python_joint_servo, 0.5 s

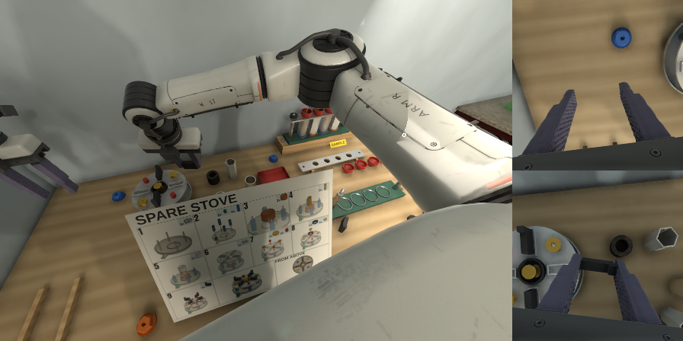R joints 100 4 -104 77 -100 77 -84, 567 9 980, 36 -8 -93, -35 -94 -6, 45. L joints 101 34 -114 48 108 -83 4, 612 361 976, 0 0 -100, -12 -99 0, 60. Torso joints 401. Base. Head -24 49. Camera 142 -32 1367, 60 -27 -75, -41 -91 0
right.servo_j([1.739, 0.071, -1.821, 1.347, -1.738, 1.345, -1.460])
right.gripper.move(0.045)
left.servo_j([1.755, 0.591, -1.992, 0.839, 1.893, -1.440, 0.074])
left.gripper.move(0.060)
torso.move(0.401)
base.move(0.000, 0.000, 0.000)
head.move(-0.418, 0.849)

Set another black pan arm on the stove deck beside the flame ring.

right.servo_j([1.645, -0.074, -1.846, 1.195, -1.802, 1.214, -1.650])
right.gripper.move(0.035)
left.servo_j([1.755, 0.592, -1.991, 0.841, 1.894, -1.440, 0.075])
